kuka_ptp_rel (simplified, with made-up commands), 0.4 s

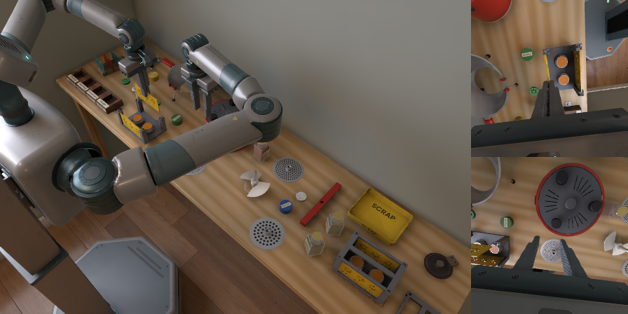R joints 95 29 -88 107 -85 92 -97, 565 -99 181, 0 0 -100, -8 -100 0, 46. L joints 108 36 -108 119 99 -77 -15, 518 151 158, 0 0 -100, -100 9 0, 2. Torso joints 723. Base. Camera -115 -799 1117, 49 39 -78, 63 -78 0

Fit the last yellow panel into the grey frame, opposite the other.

L: PTP_REL {A1 -1.86, A2 -0.19, A3 -0.84, A4 0.28, A5 -2.31, A6 1.14, A7 0.80}
L: GRIP(0.1)
